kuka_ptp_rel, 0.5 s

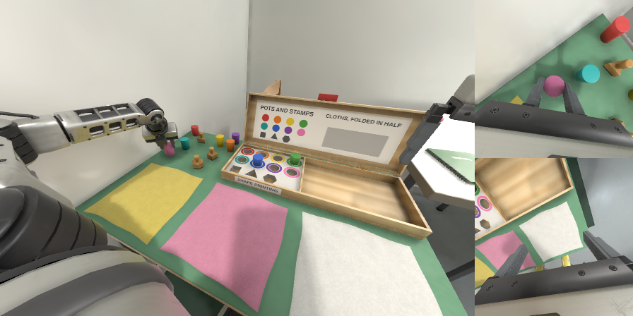R joints 123 27 -101 85 -61 97 -123, 452 -111 249, 0 0 -100, 0 -100 0, 110. L joints 101 94 -106 94 -117 67 59, 399 624 54, 31 40 -86, 79 -61 0, 37. Torso joints 233. Base. Head 36 36. Camera 111 52 402, 65 48 -59, 59 -81 0

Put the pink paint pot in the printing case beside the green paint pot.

R: PTP_REL {A1 -0.01, A2 -0.04, A3 0.00, A4 -0.05, A5 0.00, A6 0.01, A7 -0.02}
L: PTP_REL {A1 3.25, A2 -0.77, A3 7.72, A4 2.01, A5 2.06, A6 10.50, A7 -3.51}
L: GRIP(32.0)
